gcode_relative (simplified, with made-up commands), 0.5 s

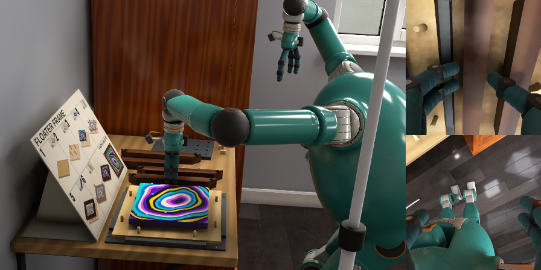R 281 -177 283, 0 0 -100, -17 -99 0, 113, tips 0 -65 145, 12 64 147, -12 65 146. L 517 279 38, 0 0 -100, 29 -96 0, 34, tips 0 26 145, 12 -25 147, -12 -25 146. Base. Camera -13 1618 736, 29 -89 -36, -94 -33 5

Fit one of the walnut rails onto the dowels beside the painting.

T1 G91 G1 X0.0 Y0.0 Z0.0 A0.0 B0.0 C0.0 S112.4
T2 G91 G1 X0.0 Y0.1 Z-3.5 A0.0 B0.0 C0.0 S23.8
T2 M100 (thumb) 0.0 -4.6 0.1
T2 M100 (index) 0.0 5.7 -0.1
T2 M100 (middle) 0.0 5.1 0.1
